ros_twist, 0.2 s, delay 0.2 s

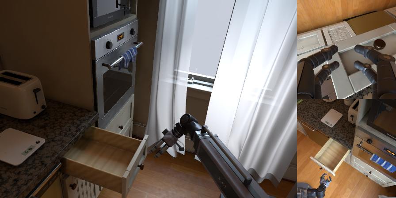R 486 -324 794, 56 32 -77, 0 92 38, 31, tips 19 -23 147, 18 23 147, -18 23 147, -18 -23 147. Camera 307 539 1649, 23 -82 -52, -94 -32 8

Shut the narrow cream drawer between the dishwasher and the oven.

twist: {linear: {x: 0.144, y: 0.000, z: 0.000}, angular: {x: 0.00, y: 0.00, z: 0.00}}
gripper: {position: 0.030}
thumb: {thumb_x: 0.000, thumb_y: 0.000, thumb_z: 0.000}
index: {index_x: 0.000, index_y: 0.000, index_z: 0.000}
middle: {middle_x: 0.000, middle_y: 0.000, middle_z: 0.000}
ring: {ring_x: 0.000, ring_y: 0.000, ring_z: 0.000}
